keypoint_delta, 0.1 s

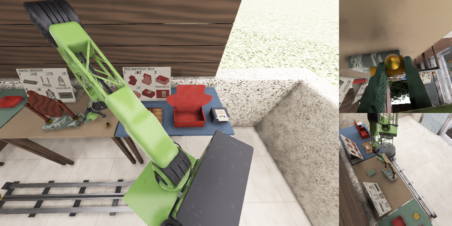R -654 712 526, -73 65 -21, 31 5 -95, 26. Base. Camera 758, 0 76 65, 100 0 0

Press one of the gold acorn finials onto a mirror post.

R491459493507501475496506528 B500500500
